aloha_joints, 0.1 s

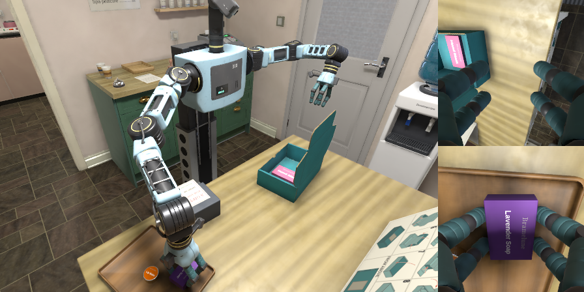R joints 56 61 -55 49 75 -83 -29, 491 -574 23, 0 0 -100, 98 21 0, 43, tips 19 -29 131, 19 30 131, -19 29 131, -19 -30 131. L joints 87 83 -77 111 115 -87 -61, 412 294 215, 0 -42 -91, 0 91 -42, 43, tips 18 30 131, 19 -30 131, -19 -30 130, -19 30 131. Torso joints 733. Base. Camera 812 -763 663, -58 60 -55, 72 70 -1
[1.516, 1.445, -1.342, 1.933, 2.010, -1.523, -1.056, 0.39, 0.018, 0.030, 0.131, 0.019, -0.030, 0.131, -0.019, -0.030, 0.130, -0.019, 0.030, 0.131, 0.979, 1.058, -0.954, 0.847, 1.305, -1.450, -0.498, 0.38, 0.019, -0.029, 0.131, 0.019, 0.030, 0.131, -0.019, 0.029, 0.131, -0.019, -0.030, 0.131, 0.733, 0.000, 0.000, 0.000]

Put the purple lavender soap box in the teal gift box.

[1.516, 1.446, -1.342, 1.933, 2.010, -1.523, -1.056, 0.39, 0.018, 0.029, 0.130, 0.019, -0.030, 0.131, -0.019, -0.029, 0.131, -0.019, 0.030, 0.131, 0.976, 1.064, -0.953, 0.858, 1.307, -1.452, -0.493, 0.25, 0.019, -0.021, 0.129, 0.019, 0.016, 0.128, -0.019, 0.017, 0.128, -0.019, -0.017, 0.127, 0.733, 0.000, 0.000, 0.000]
